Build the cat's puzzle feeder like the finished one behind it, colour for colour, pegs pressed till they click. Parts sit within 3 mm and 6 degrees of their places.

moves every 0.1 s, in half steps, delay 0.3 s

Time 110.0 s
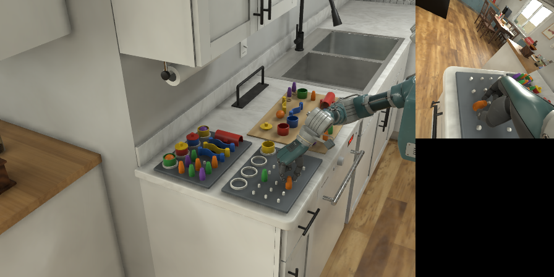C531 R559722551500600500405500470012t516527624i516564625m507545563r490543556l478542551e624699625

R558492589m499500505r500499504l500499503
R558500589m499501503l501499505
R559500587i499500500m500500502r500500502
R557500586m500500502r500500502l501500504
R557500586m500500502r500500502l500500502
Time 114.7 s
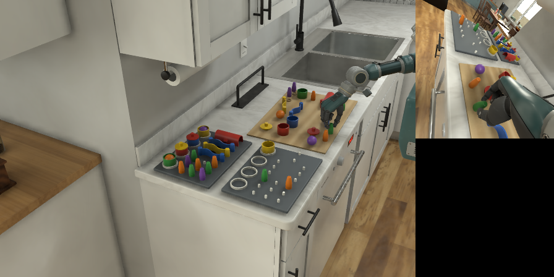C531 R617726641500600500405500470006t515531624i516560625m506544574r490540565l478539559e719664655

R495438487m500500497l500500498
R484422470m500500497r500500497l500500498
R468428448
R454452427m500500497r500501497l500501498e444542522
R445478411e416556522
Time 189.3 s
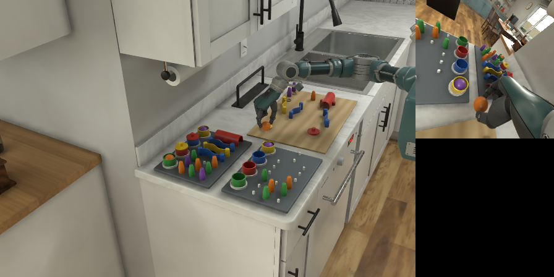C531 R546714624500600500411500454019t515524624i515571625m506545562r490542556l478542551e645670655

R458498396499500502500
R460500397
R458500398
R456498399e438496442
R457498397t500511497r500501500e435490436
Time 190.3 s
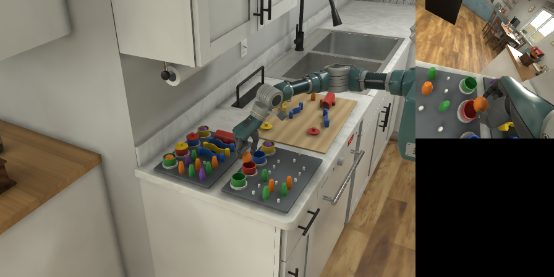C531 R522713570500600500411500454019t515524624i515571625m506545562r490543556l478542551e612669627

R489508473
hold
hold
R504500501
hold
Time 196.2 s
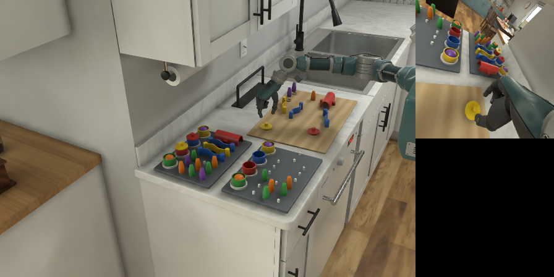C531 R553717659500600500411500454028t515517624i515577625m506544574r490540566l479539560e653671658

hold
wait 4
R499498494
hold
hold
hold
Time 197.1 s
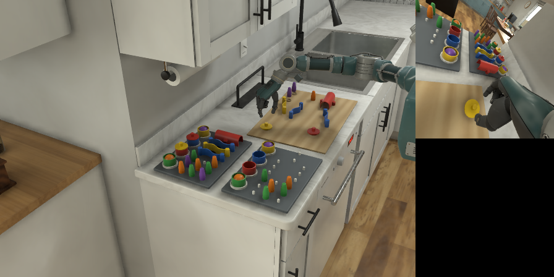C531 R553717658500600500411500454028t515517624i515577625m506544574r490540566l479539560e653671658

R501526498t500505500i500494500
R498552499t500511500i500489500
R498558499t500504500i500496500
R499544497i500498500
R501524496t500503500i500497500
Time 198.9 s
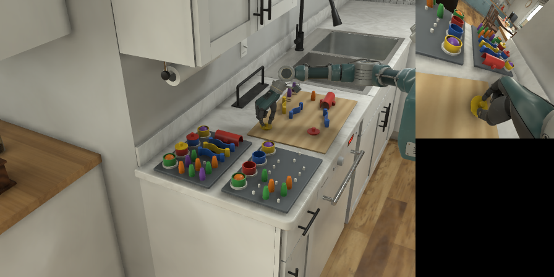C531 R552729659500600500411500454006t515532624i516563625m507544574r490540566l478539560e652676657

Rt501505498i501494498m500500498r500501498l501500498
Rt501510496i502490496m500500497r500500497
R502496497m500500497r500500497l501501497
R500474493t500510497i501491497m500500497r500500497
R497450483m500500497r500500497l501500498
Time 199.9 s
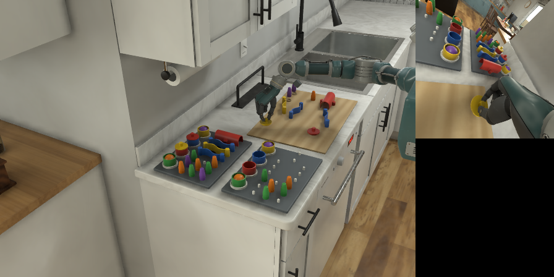C531 R551719653500600500411500454003t515535624i516560625m507544568r490540560l479540555e651671658

R471494390m500500497l500501498e461494483
R470496392e454492478
R470498392m500501498r499501499l500501499e452496474
R470500389e448498469
R470500392
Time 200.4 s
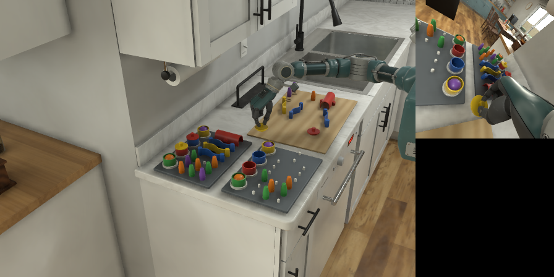C531 R543714625500600500411500454003t515535624i516560625m507544564r490541557l478541552e642668653

R470498392r500502499
R470500392
R470502392
R472504396e445494450
R479506415e456498455
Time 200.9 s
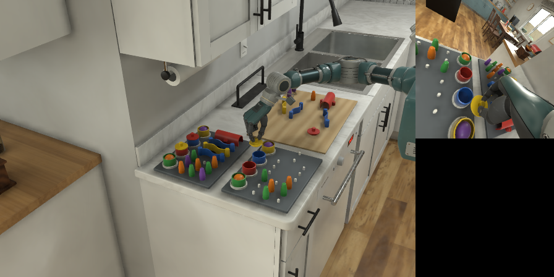C531 R534714597500600500411500454003t515535624i516560625m507545563r490543556l478542551e627668643

R483508440e471506465
R493508468e485508480
Re495502494
hold
hold
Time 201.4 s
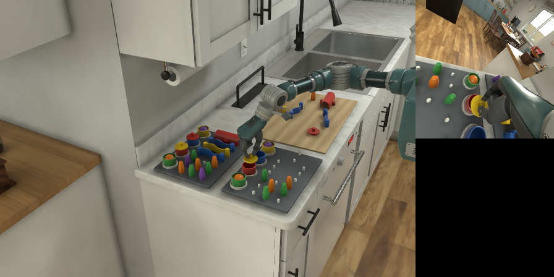C531 R528716575500600500411500454003t515535624i516560625m507545563r490543555l478542551e617668633

hold
hold
R499504497
R497508498
R498512496
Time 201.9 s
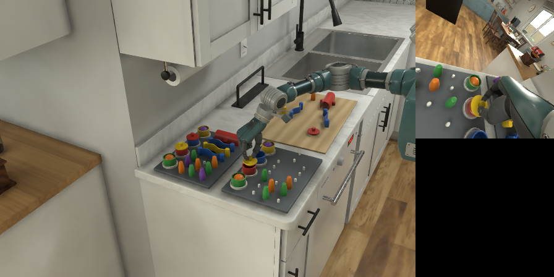C531 R528716575500600500411500454003t515535624i516560625m507545563r490543555l478542551e617668633

R499514497
R502514497
R502510497
R501506496
R499502497
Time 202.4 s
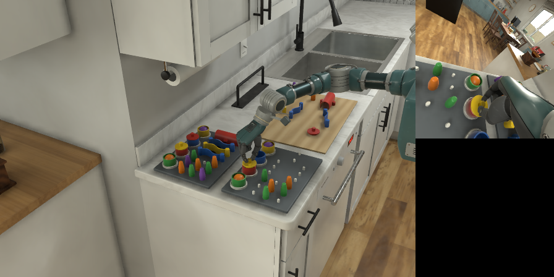C531 R527719575500600500411500454003t515535624i516560625m507545563r490543555l478542551e616670633

hold
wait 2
R501498498t501505499i501495499
R501496498t500499500i500499500
Ri500501500
R502496497t500499500i500501500
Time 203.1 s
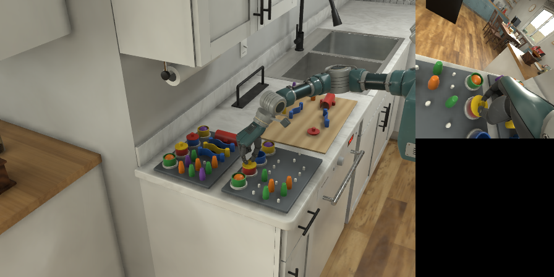C531 R527720575500600500411500454003t515535624i516561625m507545563r490543555l478542551e616670633

Rt500498500i500502500
R502492497i500502500
R506476502t500497500m500500501r500499501l500500501
R515460510t500497500m500498504r500498504l501498503
R539466535i499501500m500497506l500499503
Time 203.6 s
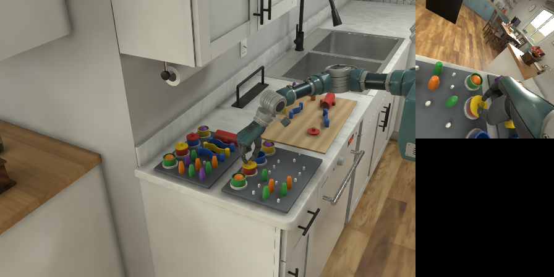C531 R527719575500600500411500454008t515532624i516563625m507545563r490543555l478542551e617670633

R567480558t500498500m500499505r500499506l501498505e559488563
R581492573i500501500l500499503
R583498574m499500502r500500504l500500503
R581502573m499500502r500500502l500500502
R580500570m500500502r500500502
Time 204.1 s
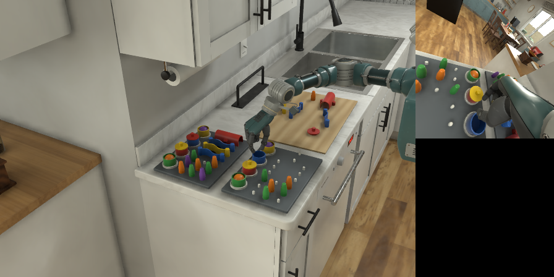C531 R539712587499600500411500454011t515528624i515565625m507543569r490541562l478539556e628666645

R580500570m500500502l501500501e592494546
R579500572m500500502r500499501l501500501
R579500572m500500502r500499501
R581500573m500500502
R581500573m500501502
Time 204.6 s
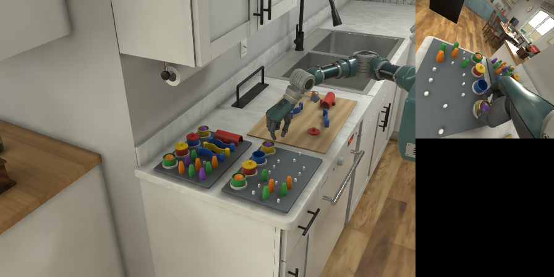C531 R561712607499600500411500454011t515528624i515566625m506543572r490541565l479540559e653666659

R580500570
R580502570e602486507
R579502572
R578504571
R574512566
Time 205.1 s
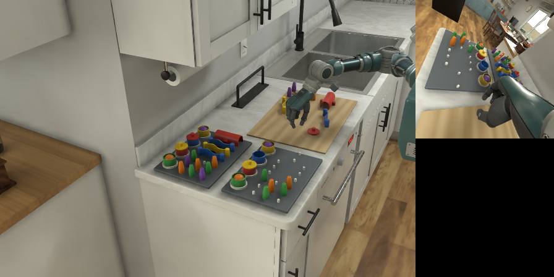C531 R583712627500600500411500454012t515528624i515566625m506543574r490540566l479539559e681665664

R558520553
R539524535
R519516515
hold
hold
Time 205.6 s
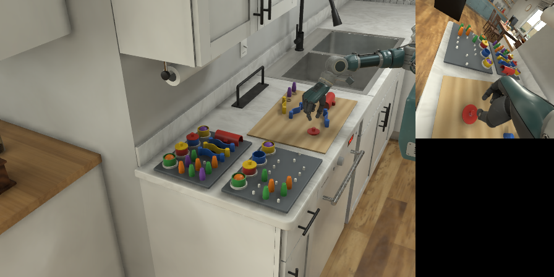C531 R600716643500600500411499454012t515528624i515566625m506544574r490540566l479539559e701664662

hold
hold
R498528499
R497554501
R499558502
R501544498
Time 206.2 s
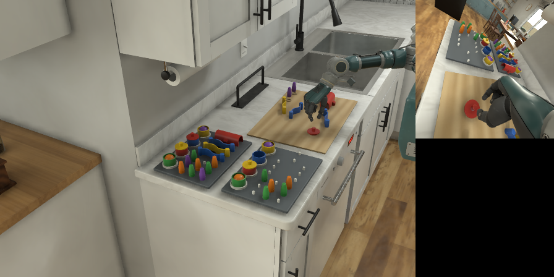C531 R600717643500600500411500454012t515528624i515566625m506544574r490540566l479539559e701664661

R501524496
hold
hold
hold
hold
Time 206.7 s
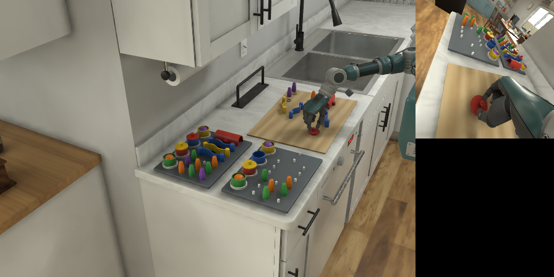C531 R600729644500600500411500454012t515528624i515566625m506544574r490540566l479539559e700667661

Rt500504500i500496500
hold
Ri500496500
Rt500503500i500496500
Rt500503500i500496500
Rt500501500
Rt501503499i501497499
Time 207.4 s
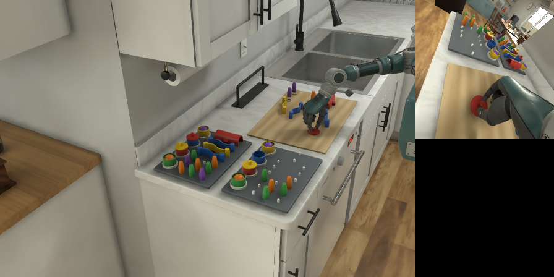C531 R600729644500600500411500454005t515532624i516561625m506544574r490540566l479539559e700667661

R501500498t501507498i501493497m500500497r500501498l500500498
Rt501511496i502490496r500500497
Rt501510497m500500497r500500497l501500497
R499486494m500500497r500500497
R497464493m500500497r500500497l501501498
R484446481m500500497r500500497l500500498
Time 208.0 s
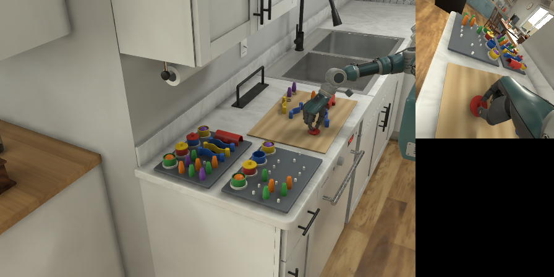C531 R600729644500600500411500454003t515533624i516559625m506544572r490540563l479540557e700667661

R463436465m500500497r500500497l500500498e463486508
R443444449
R428460438t501510497m500500497r500501497l500501498
R423478432
R421488431m500500497l500501498
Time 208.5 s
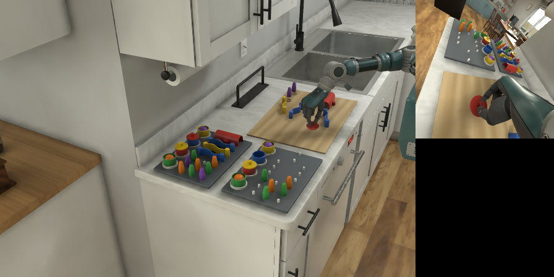C531 R595717639500600500411500454003t515533624i516559625m507544567r490540559l479540554e693665663

R422494429m500501498r499501499
R421496428e405500490
R421498428
R421498431r500502499l500501500
R421500431
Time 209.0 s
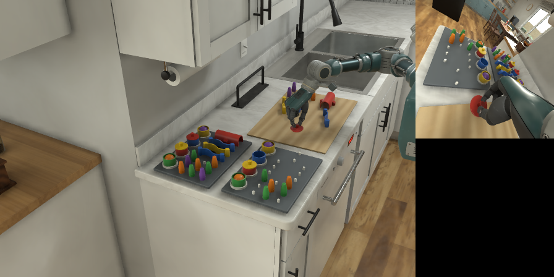C531 R574713622501600500411500454004t515533624i516559625m507545563r490541556l478541551e668666663

R421498431
R422500429
R424502430e417502455
R434506440e430502457
R450508453e449504465
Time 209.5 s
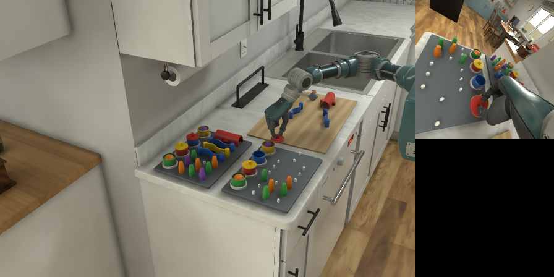C531 R552713604501600500411500454004t515533624i516559625m507545563r490543556l478542551e642668654

R470508470e470506477
R487502486e485500490
hold
hold
hold
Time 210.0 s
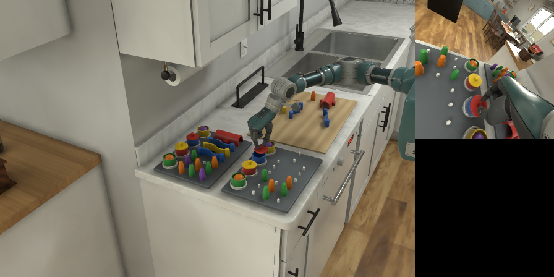C531 R538715592500600500411500454004t515533624i516559625m507545563r490543556l478542551e630668646

hold
R497506498
R497512498
R497516498
R499514497
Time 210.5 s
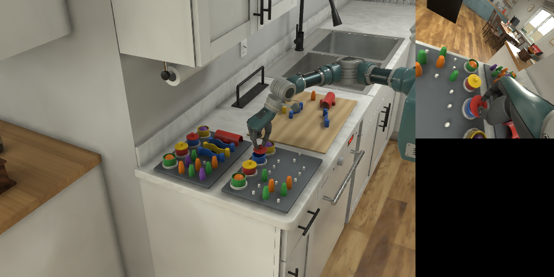C531 R538715592500600500411500454004t515533624i516559625m507545563r490543556l478542551e629668646

R501514496
R502512497
hold
hold
hold
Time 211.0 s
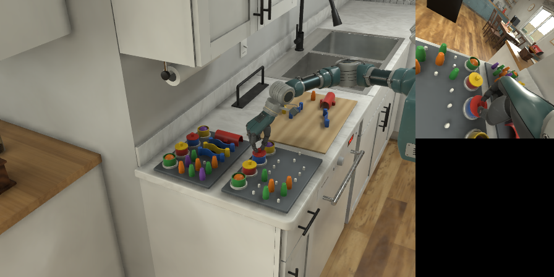C531 R537719592500600500411500454004t515533624i516559625m507545563r490543556l478542551e629670645

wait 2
R499498497t501505499i500495499
Rt499500500i500499500
R499496497t500499500i500501500
Rt500498500i500501500
R502496497t500498500i500502500
R503494499t500498500i500503500
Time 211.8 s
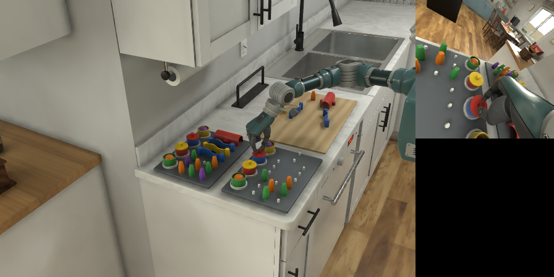C531 R537719592500600500411500454005t515532624i516560625m507545563r490543556l478542551e629670645

R504478508t500498500i500503500m500500502r500499502l500499501
R511462522500502500500t500497500i499503500m500498504r500498504l500498503
R524464553500512500500i499503500m500499504r500497505l501498506
R534478584500526500500m500499506r500499506l501499504
R538490599500532500500m500500505e566490541
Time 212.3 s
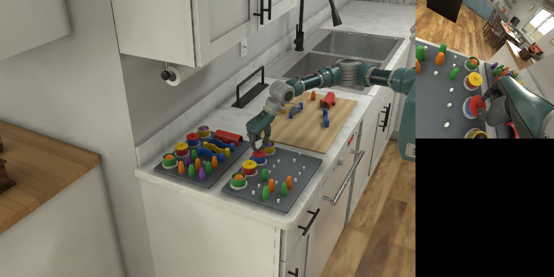C531 R538716594500600500411500454010t515529624i516564625m507545564r490542557l478542552e631668647

R539498602500534500500m500501504r500500504l500500502e567490537
R537500601503534499500m500500502r500500502e563490532
R538502599501534498500m499500502r500500502l500500502
R540498601500534500500m499500502
R540498601500534500500m500500502
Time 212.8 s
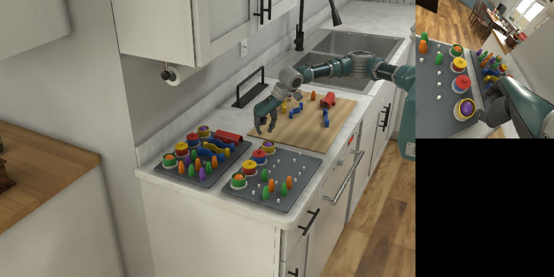C531 R547712618500600500402500478013t515527624i515567625m507544571r490540565l478540558e648665657

R540500601500534500500l501499501
R539500602501534498500e550494512
R539498602501534498500e546492510
R539498602502534501500e540492508
R539498602502534501500e541496507
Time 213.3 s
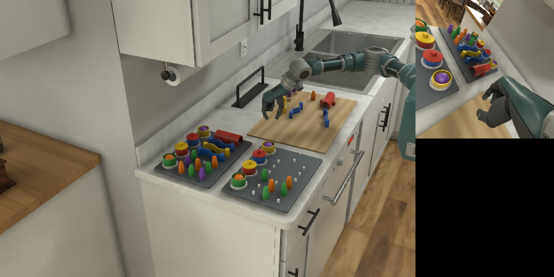C531 R557712646500600500400500510013t515527624i515567625m507543574r490541566l479539559e664665662

R539498602500534500500e531496504
R539498602500536500500
R540500601500536500500
R540498601501534498500
R540498601501534498500
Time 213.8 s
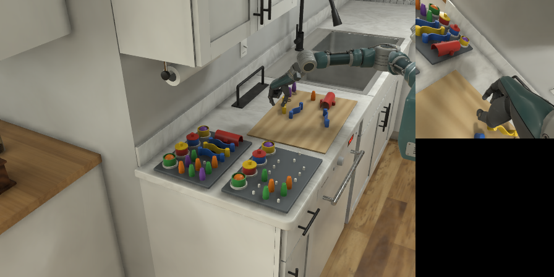C531 R568712674500600500409500540013t515527624i515567625m507543574r490541566l479539560e674663664

R540498601502534501500
R540500601502534501500e499492502
R539500602500534500500
R537498601500534500500
R538506597503534499500
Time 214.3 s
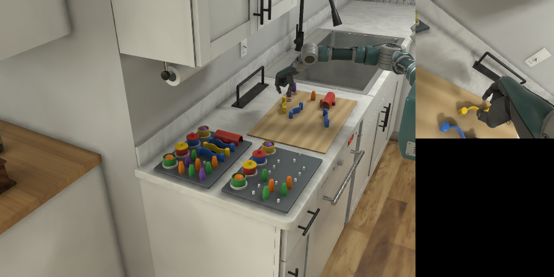C531 R579712702500600500426500567013t515527624i515567625m507543574r490541566l479539560e677663664

R538512592503532499500
R530518572501524498500
R519522547501516498500
R508516520502508501500
hold
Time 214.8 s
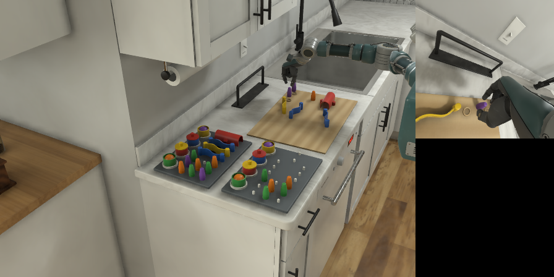C531 R589714729500600499450501586013t515527624i515567625m507543574r490541566l479539560e671663663

hold
hold
hold
R498520496
R495540497
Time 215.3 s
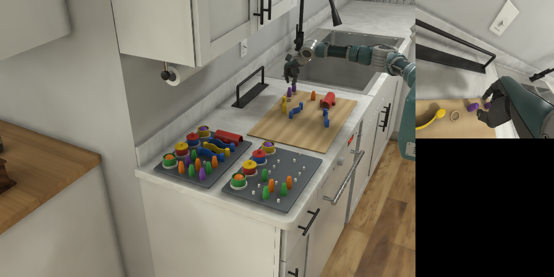C531 R590717734500600500454500589013t515527624i515567625m507543574r490541566l479539560e670664663

R498544496
R499532497
R502518497
hold
hold
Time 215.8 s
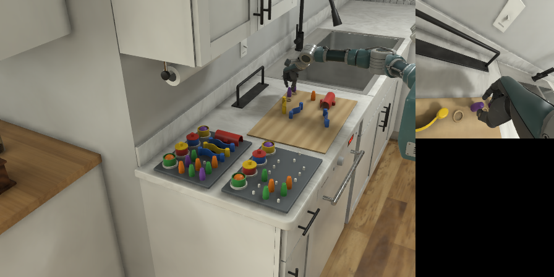C531 R590725734500600500454500589013t515527624i515567625m507543574r490541566l479539560e668668662

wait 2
Rt500504500i500496500
hold
Ri500495500
Rt500503500i500495500
Rt500503500i500495500
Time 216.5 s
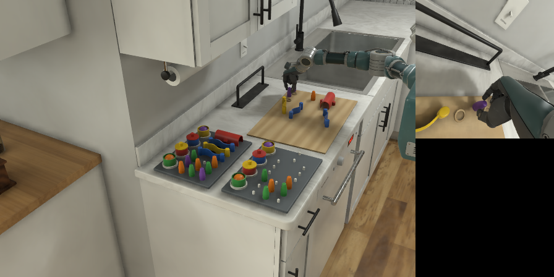C531 R590726734500600500454500589010t515529624i515565625m507543574r490541566l479539560e668668662

Rt500502499i500497499
R501498496t501506498i501494497m500500498r500500498l500500498
Rt501511497i502490496m500500497r500500497
R500484493m500500497r500500497l501500497
R501458491m500500497r500500497e503480502
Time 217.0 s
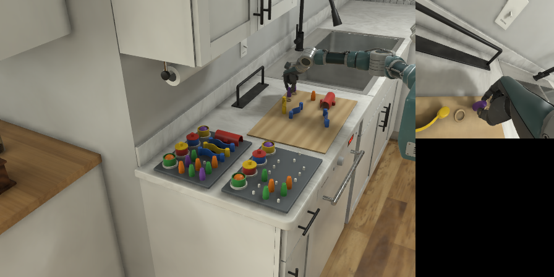C531 R590726734500600500454500589007t515531624i515561626m507543574r490541566l479539560e668668662

R495434475500496500500m500500497r500500497l501501497e511470505
R486422449500490500500m500500497r500500497e521472505
R477432424501486498500m500500497r500500497l500500498e524476504
R473452406500486500500m500500497r500501497l500500498
R471474395500486500500
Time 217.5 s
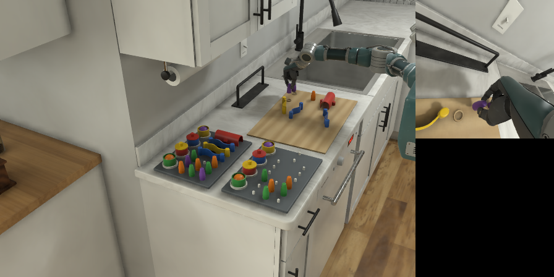C531 R589717731500600500452500588005t515532624i516560625m507544569r490540561l479540555e672663663

R469486391500486500500t501510497m500500497r500501498l500501498
R467494390498486499500
R467498390498486499500e496498499
R468498388500484500500m500501498r499501499l500501499e488500499
R468498388500484500500e484502499
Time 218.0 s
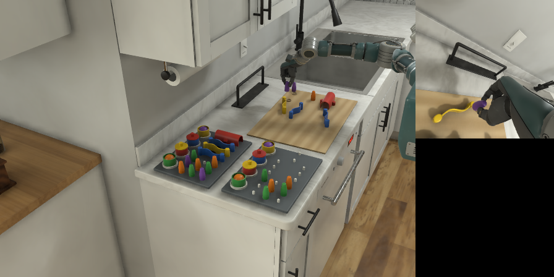C531 R581708705500600501441499581005t515532624i516560625m507544565r490541557l479540552e676661664

R468500388498486499500e480502498
R467498390498486499500e471502497
R467498390500486500500e466500496
R469500391500486500500
R469500391500486500500
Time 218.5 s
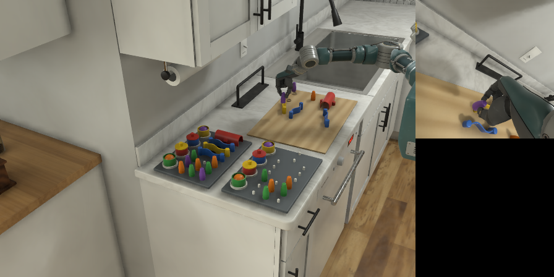C531 R572708676500600501431500572006t515532624i516560625m507545562r490542556l478541551e671661663

R467498390499486502500
R467498390497486501500e444500486
R469498391498484499500e439496482
R469498391500484500500
R469500391500486500500
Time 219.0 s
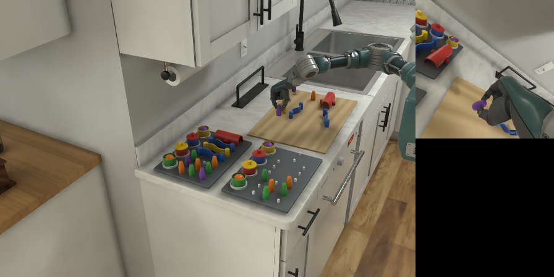C531 R563708647500600500422500563006t515532624i516560625m507545562r490542556l478541551e659662661

R469498391500486500500
R468500388500486500500e432498468
R468500388500486500500
R467498390500486500500
R469498391500486500500
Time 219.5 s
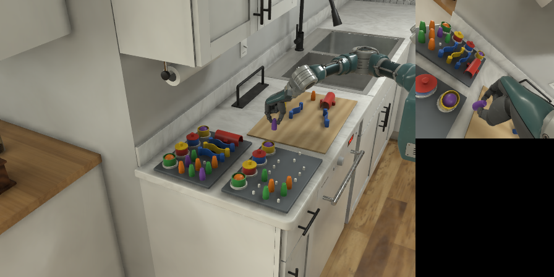C531 R554708619500600500414500552006t515532624i516560625m507545562r490542556l478541551e641662654

R469500391500486500500
R469500391499486502500t502510497r500501499e434502440
R469500391499486502500e438496438
R470500389500486500500
R470500389500484500500
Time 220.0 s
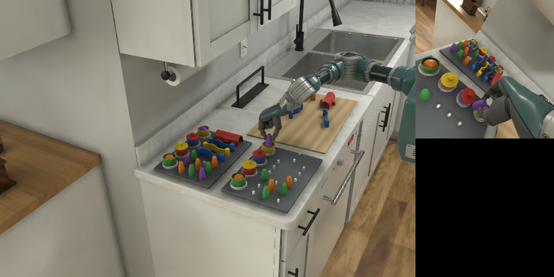C531 R545708590501600500408500540006t515532624i516560625m507545562r490542556l478541551e622663640

R469508394500484500500
R471530405500486500500
R480546430499488502500e474522450
R491554464499492502500e490524476
R500544490499496502500
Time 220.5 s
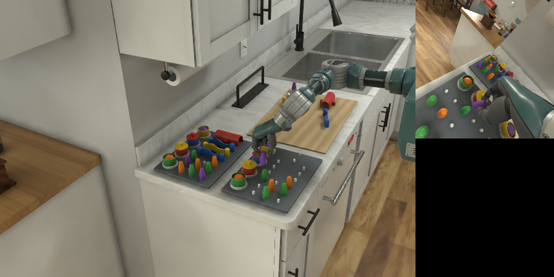C531 R536709561501600500404501527006t516532624i516560625m507545562r490543556l478541551e607664621

R503522499
hold
hold
hold
hold
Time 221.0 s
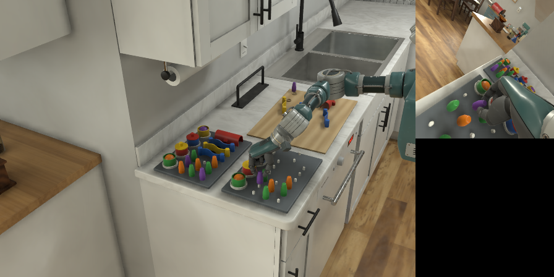C531 R534720554500600500402500522006t516532624i516560625m507545562r490543556l478541551e606668618

hold
hold
R502498501
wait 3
R499504497
R497510498
R498516499
